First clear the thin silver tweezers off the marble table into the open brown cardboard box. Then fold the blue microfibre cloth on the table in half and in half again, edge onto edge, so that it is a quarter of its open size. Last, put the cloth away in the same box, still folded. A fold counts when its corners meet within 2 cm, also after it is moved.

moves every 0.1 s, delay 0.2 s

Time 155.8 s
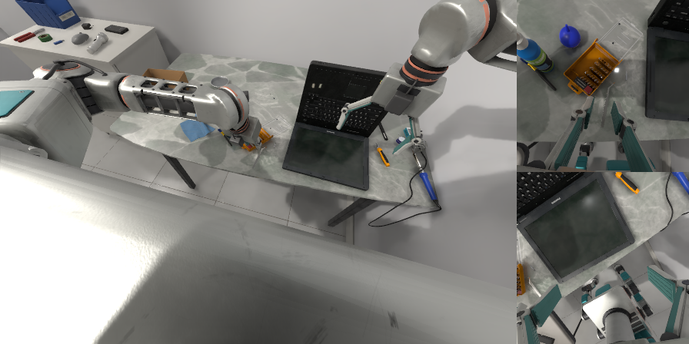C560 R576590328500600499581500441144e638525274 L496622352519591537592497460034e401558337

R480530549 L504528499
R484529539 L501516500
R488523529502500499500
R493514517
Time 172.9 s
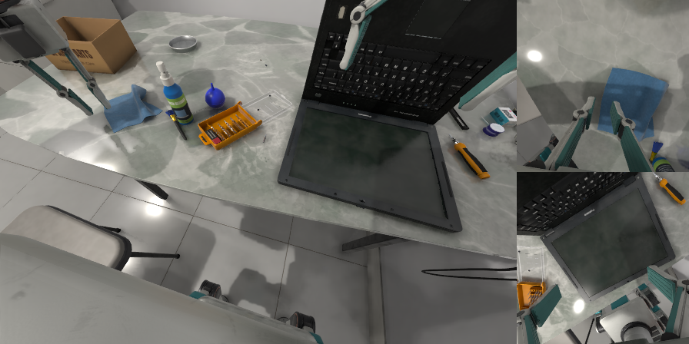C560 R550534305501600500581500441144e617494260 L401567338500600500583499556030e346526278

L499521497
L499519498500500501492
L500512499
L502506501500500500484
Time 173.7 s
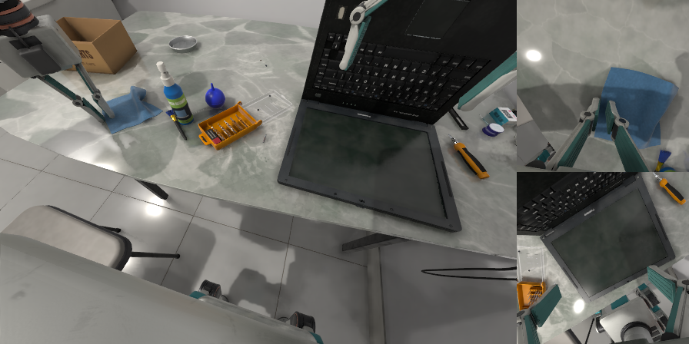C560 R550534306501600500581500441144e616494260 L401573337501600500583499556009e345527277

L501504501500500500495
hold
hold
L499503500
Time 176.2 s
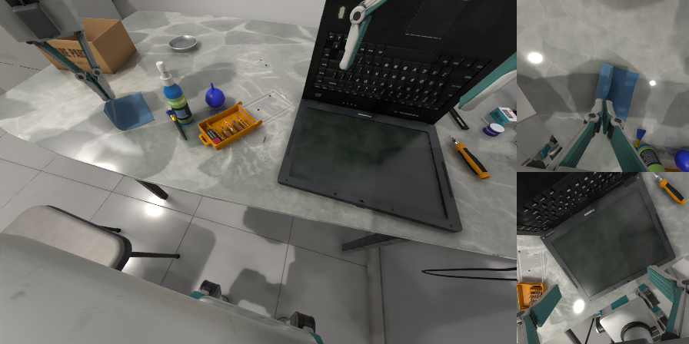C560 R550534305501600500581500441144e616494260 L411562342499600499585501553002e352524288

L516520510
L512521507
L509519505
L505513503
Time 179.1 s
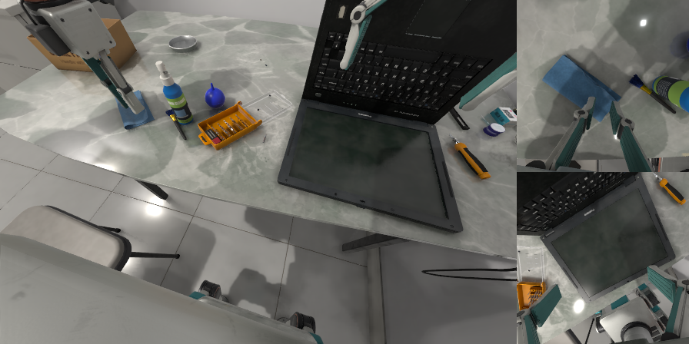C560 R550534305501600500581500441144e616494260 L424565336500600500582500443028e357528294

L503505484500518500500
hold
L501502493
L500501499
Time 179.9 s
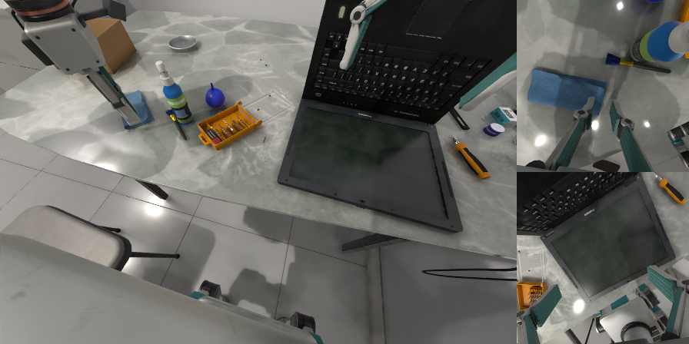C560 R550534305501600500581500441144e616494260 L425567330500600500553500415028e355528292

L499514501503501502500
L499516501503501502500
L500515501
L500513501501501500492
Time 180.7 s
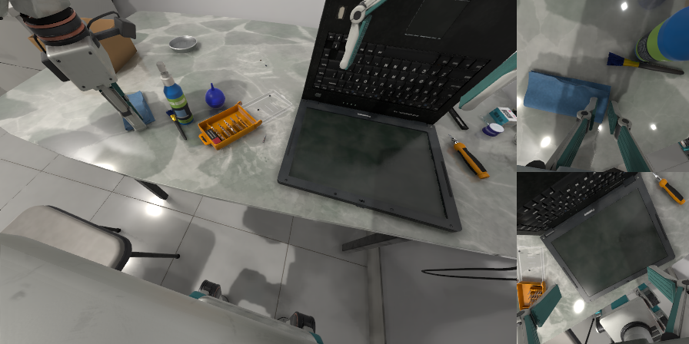C560 R550534306501600500581500441144e616494260 L425573331498600505552505415016e354531291

L497505504499500500493
L497505504
hold
L498505503500500500500
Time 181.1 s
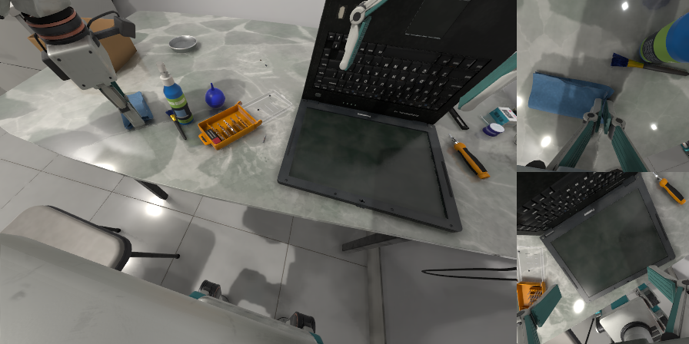C560 R550534305501600500581500441144e616494260 L424573332497600504552505415005e354531291

hold
L499504501
L499496501498500499500
L499486502496500498500
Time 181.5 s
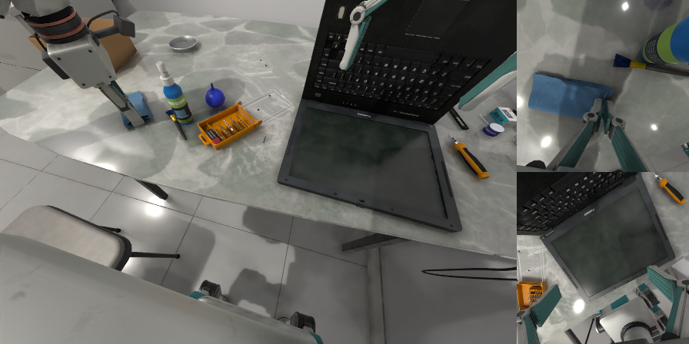C560 R550534305500600500581500441144e616494260 L424573333498600504552505415005e354531291

L497473505496500498500
L496462508497500498495
L491461514e504477504
L488466520e503475502
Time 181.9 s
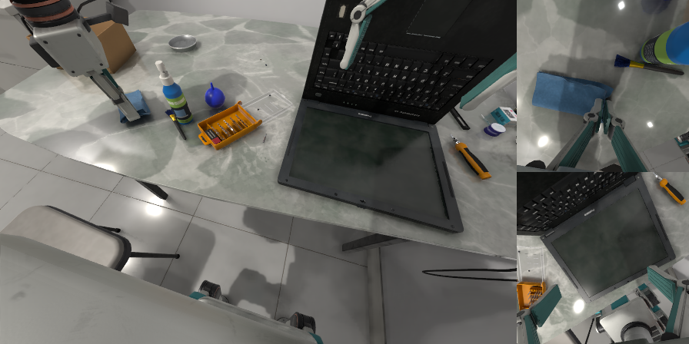C560 R550534305501600500581500441144e616494260 L423567333499600501552501415004e355529291

L486476523e503480502
L487484521e503487502
L491493514e502492501
Le501498501
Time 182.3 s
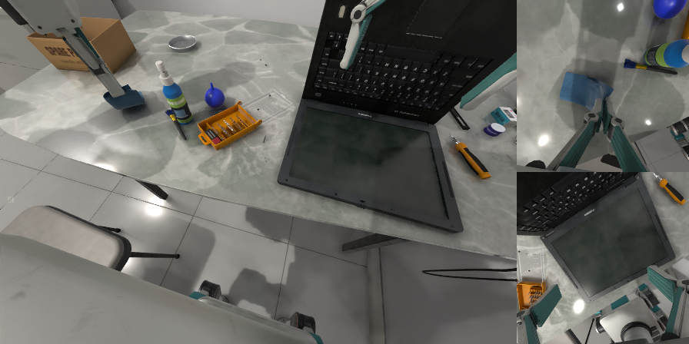C560 R550534305501600500581500441144e616493260 L419556340500600500552499415003e356522293

hold
hold
hold
hold
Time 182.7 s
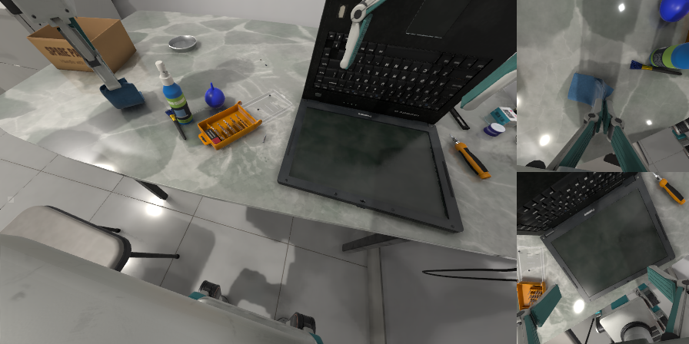C560 R550534305501600500581500441144e616493260 L418555343500600500552500415003e357520293

L495501506
L491505514
L485509522
L483513525
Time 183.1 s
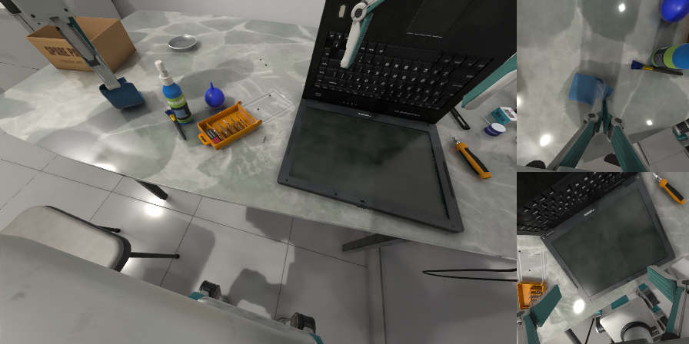C560 R550533305501600500581500441144e616493260 L417555343500600500552500415003e357520293

L483517526
L485521524
L488524519
L491524514
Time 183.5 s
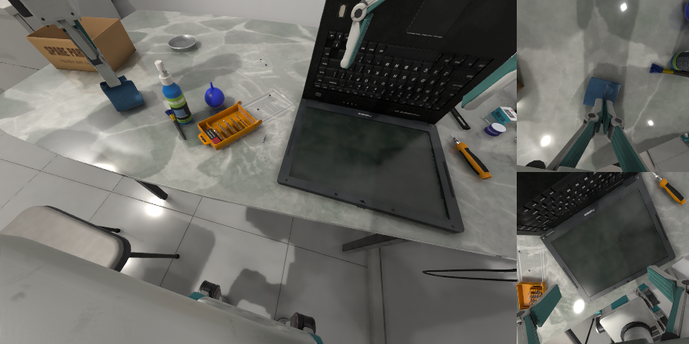C560 R550533305501600500581500441144e616493260 L412559351500600499552499415003e357523294

L494522510
L496519507
L498512504
L499506501
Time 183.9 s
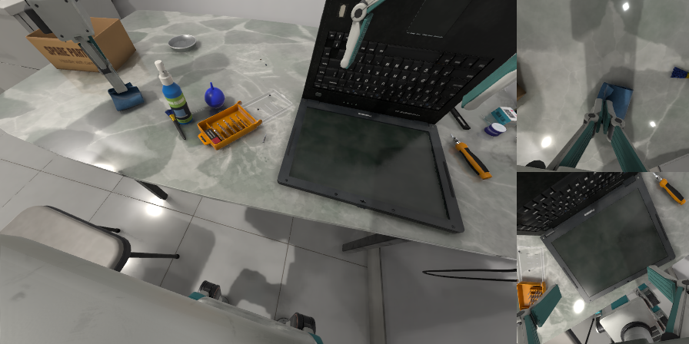C560 R550533305501600500581500441144e616493260 L409567356500600499552499415003e358527295

hold
hold
hold
L499499502500500500525
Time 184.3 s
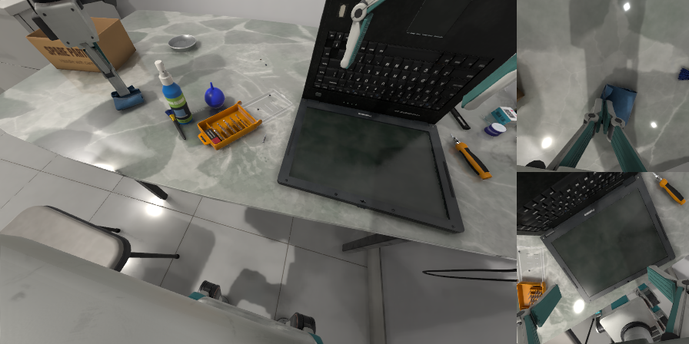C560 R550533305501600500581500441144e616493260 L408570357500600500552500415003e357528294

L497497505
L496496506
L496495506500500500530
L498489503
L501482499500500500524
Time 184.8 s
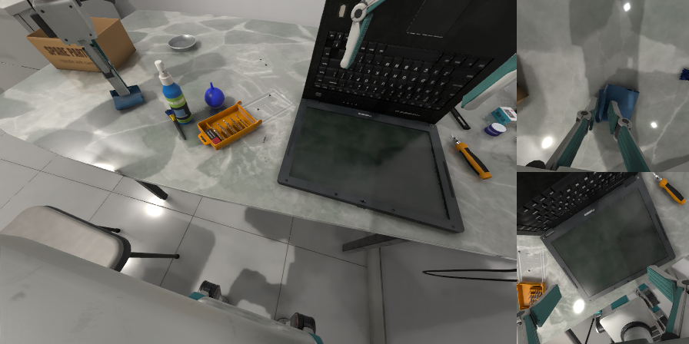C560 R550533305501600500581500441144e616493260 L407569359500600500552500415021e358528295

L506481491
L510485484500500500522
L511492483
L509496486
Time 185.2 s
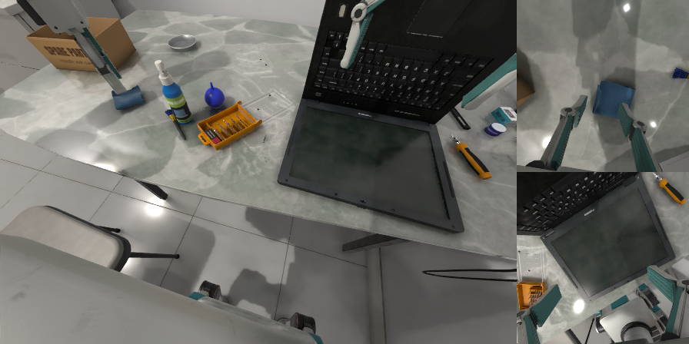C560 R550533305501600500581500441144e616493260 L408563358500600500552500415063e358526295

L505499491
hold
hold
hold
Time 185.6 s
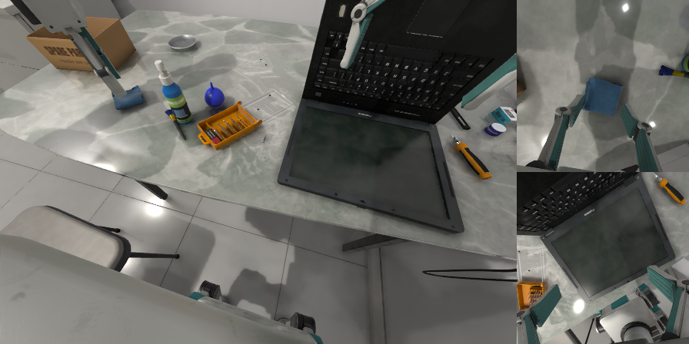C560 R550533305501600500581500441144e616493260 L411562353500600500552500415070e357524294

L500502501500500500488
L500505501500500500461
L499510502
L498514503500500500460
L498517503500500500466
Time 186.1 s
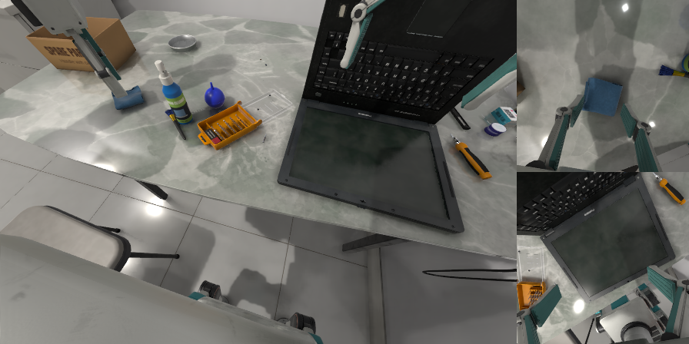C560 R550533305501600500581500441144e616493260 L411563353500600500552500415061e357525294

L498518503
L499518502
L500516501
L501510500
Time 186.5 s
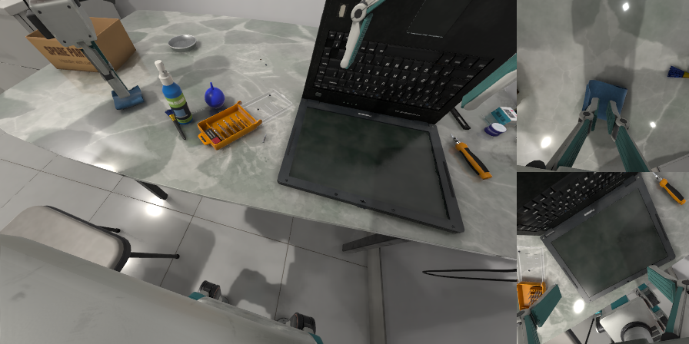C560 R550533305501600500581500441144e616493260 L410568354500600500552500415015e357527294

L501505499
L502501497
L503502495
L504501493
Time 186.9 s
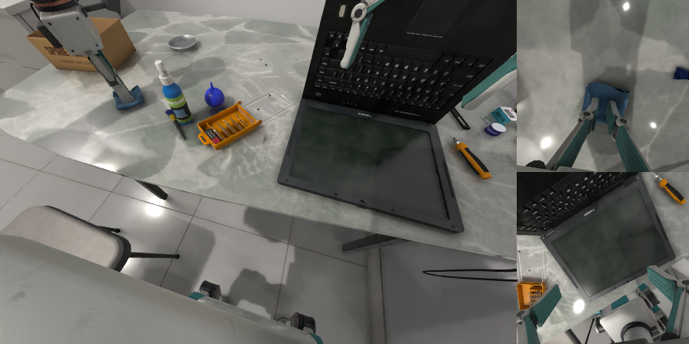C560 R550533305501600500581500441144e616493260 L410572354500600500552500415015e356529293

L504501493
L504501493
L504501494
L503501495
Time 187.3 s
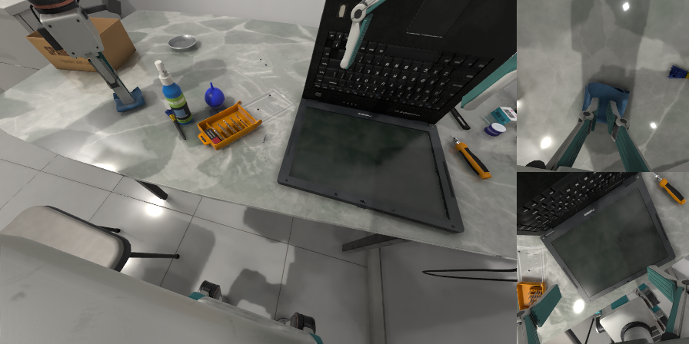C560 R550533305501600500581500441144e616493260 L411572352500600500552500415015e356529293

L501500497499500500504
L500494499
L500486500500500500531
L499479502
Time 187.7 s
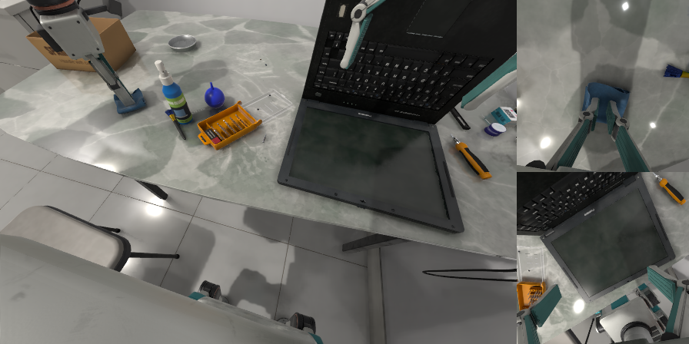C560 R550533305501600500581500441144e616493260 L412572351500600500552500415018e355528292

L498477503500500500527
L498481503
L499487502
L499493501
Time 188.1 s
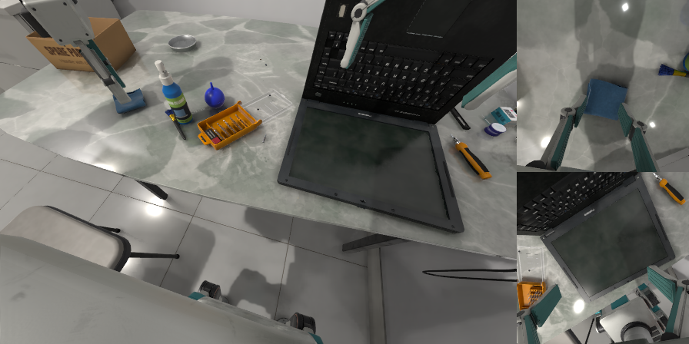C560 R550533305501600500581500441144e616493260 L412565351500600500552500415060e356526293

hold
hold
hold
L495503507500500500486
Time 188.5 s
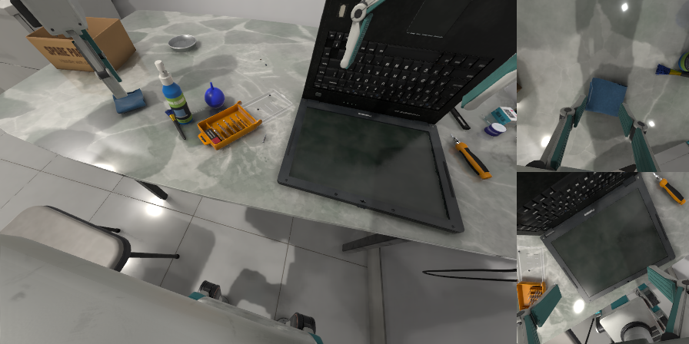C560 R550533305501600500581500441144e616493260 L411562352500600500552500415060e357525294

L489504514500500500472
L484506519
L484506520
L489504514
L494502507501500500500
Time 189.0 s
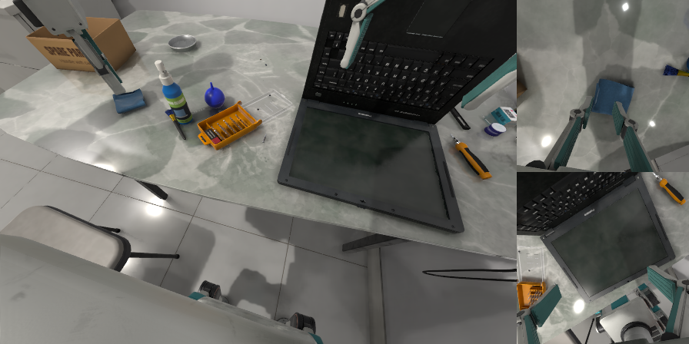C560 R550533305501600500581500441144e616493260 L409563354500600500552500415037e357525294

hold
hold
hold
L501506500499500499497
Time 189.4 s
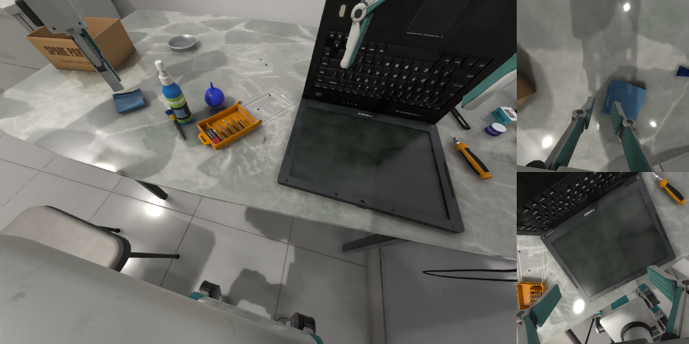C560 R550533305501600500581500441144e616493260 L406565359500600500552500415032e358526295

L502512501498500499494
L502517501497500498500
L502519501496500498500
L501517500
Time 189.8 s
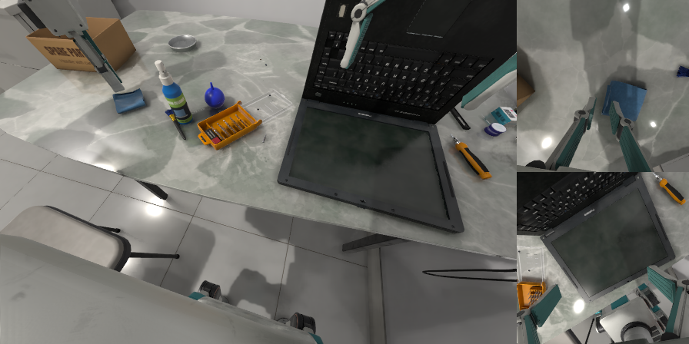C560 R550533305501600500581500441144e616493260 L406566359501600499552499415026e358527295

L501514500499500499494
L501509499
L501505498500500500494
L502505497
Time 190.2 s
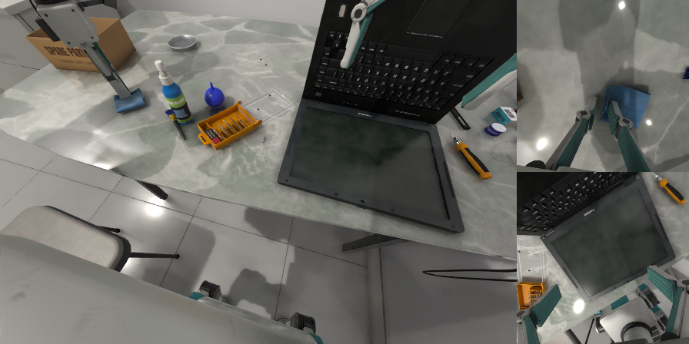C560 R550533305501600500581500441144e616493260 L406572359503600496552495415020e358529295

L502505497500500500486
L502506496
L502505496
hold
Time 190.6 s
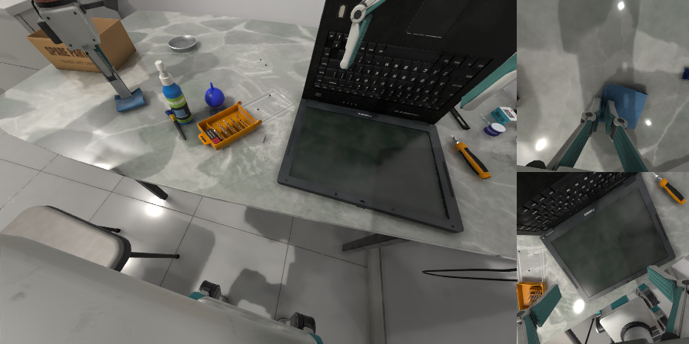C560 R550534305501600500581500441144e616494260 L407572359503600495552494415009e358529295

hold
hold
L500504499
L500497498501500502500
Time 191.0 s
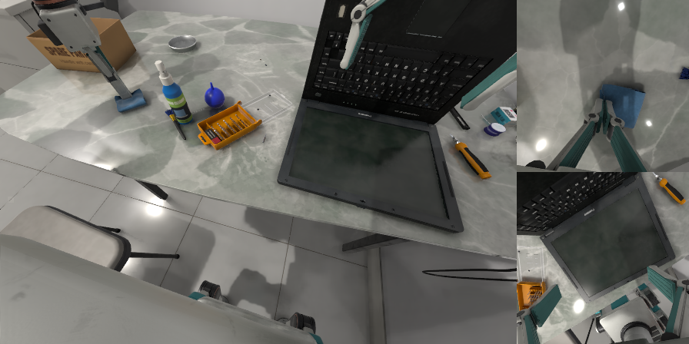C560 R550534305501600500581500441144e616493260 L408572357503600496552495415002e357529295

L501488496503500503500
L504480493504500503500
L507473489
L508475486
L508480487
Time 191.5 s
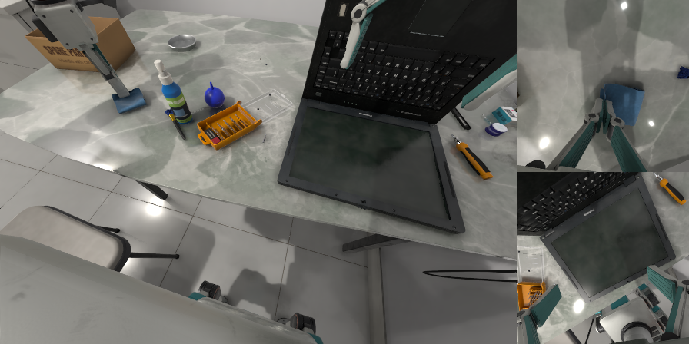C560 R550533305501600500581500441144e616493260 L408569356501600499552499415002e357528294

L506488491
L503493495500500500500
hold
hold
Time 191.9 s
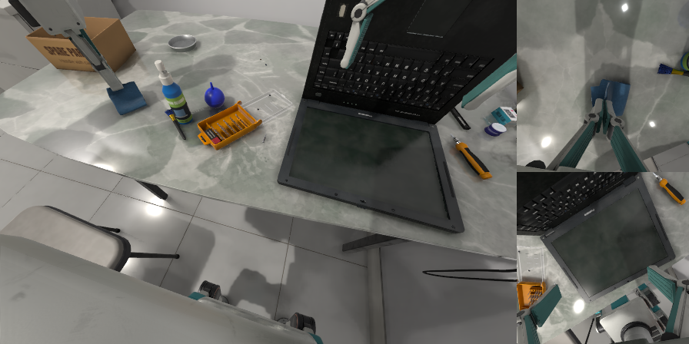C560 R550533305501600500581500441144e616493260 L411562352500600500552500415002e357524293

hold
L502506501
L504512502
L505517503
L504518504
